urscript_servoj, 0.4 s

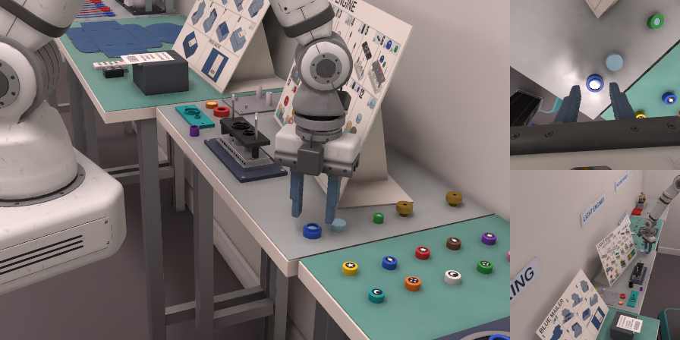R joints 38 27 127 0 25 111, 384 -257 40, 1 0 -100, 50 -86 1, 39. Torso joints 471. Base. Camera -191 -827 481, 57 70 -42, 78 -62 2
servoj([0.6710, 0.4727, 2.2183, 0.0032, 0.4420, 1.9385])
rq_move(164)
set_torso([0.471])
set_base([0.000, 0.000, 0.0000])

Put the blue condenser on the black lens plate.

servoj([0.6704, 0.5088, 2.2209, 0.0025, 0.4026, 1.9395])
set_base([0.000, 0.000, -0.0004])
